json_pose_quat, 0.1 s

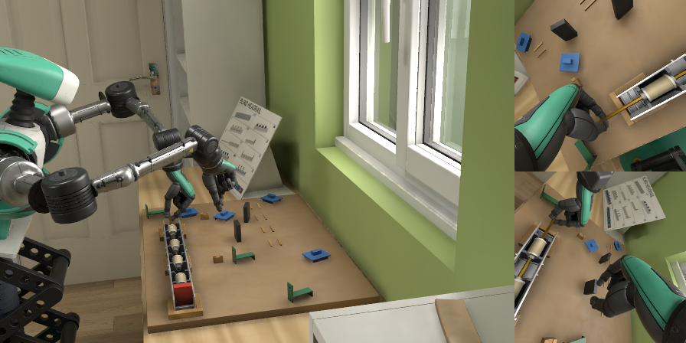R 604 -212 138, 16 -4 -99, 27 96 0, 11, tips 14 29 124, 16 66 125, 7 43 74, -10 41 65, -22 39 60. L 484 -23 47, -50 -2 -86, -86 -3 50, 0, tips 15 -38 124, 16 -54 126, 7 -45 62, -10 -43 56, -22 -42 51. Base. Camera 435 -1712 686, 17 94 -30, 98 -19 -4
{"right": {"position": [0.604, -0.212, 0.138], "rotation": [0.082, 0.135, 0.987, -0.011], "gripper": 0.011, "thumb": [0.014, 0.029, 0.124], "index": [0.016, 0.066, 0.125], "middle": [0.007, 0.043, 0.074], "ring": [-0.010, 0.041, 0.065], "little": [-0.022, 0.039, 0.060]}, "left": {"position": [0.484, -0.023, 0.047], "rotation": [0.190, 0.694, -0.671, -0.179], "gripper": 0.000, "thumb": [0.015, -0.038, 0.124], "index": [0.016, -0.054, 0.126], "middle": [0.007, -0.045, 0.062], "ring": [-0.010, -0.043, 0.056], "little": [-0.022, -0.042, 0.051]}, "base": [0.000, 0.000, 0.000]}

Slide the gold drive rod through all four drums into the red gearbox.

{"right": {"index": [0.015, 0.065, 0.125], "middle": [0.006, 0.044, 0.074], "ring": [-0.010, 0.041, 0.066], "little": [-0.021, 0.039, 0.060]}, "left": {"position": [0.484, -0.041, 0.048], "rotation": [0.190, 0.694, -0.671, -0.177], "thumb": [0.015, -0.046, 0.121], "index": [0.017, -0.045, 0.123]}}
